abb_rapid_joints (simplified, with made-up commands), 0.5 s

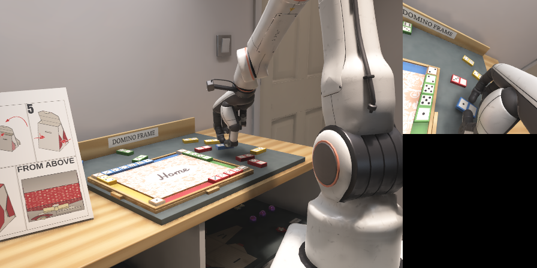R joints 52 9 118 3 18 -14, 443 -439 46, 0 0 -100, 66 -75 1, 7, tips 25 45 155, 25 86 157, 9 61 96, -13 57 86, -30 57 77. Torso joints 449. Base. Camera 50 648 372, 39 -89 -24, -92 -40 -2
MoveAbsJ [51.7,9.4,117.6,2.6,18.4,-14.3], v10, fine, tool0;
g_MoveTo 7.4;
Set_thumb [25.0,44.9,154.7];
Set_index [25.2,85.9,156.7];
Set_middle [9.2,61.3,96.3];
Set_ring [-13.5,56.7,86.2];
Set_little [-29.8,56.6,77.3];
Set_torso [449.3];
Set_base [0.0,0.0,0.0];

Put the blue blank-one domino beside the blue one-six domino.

MoveAbsJ [39.6,12.6,110.1,3.6,28.4,-24.2], v300, fine, tool0;
g_MoveTo 0.0;
Set_thumb [25.5,51.4,152.3];
Set_index [26.2,80.3,154.1];
Set_middle [9.3,62.4,90.3];
Set_ring [-14.4,59.1,80.2];
Set_little [-30.2,58.4,72.9];
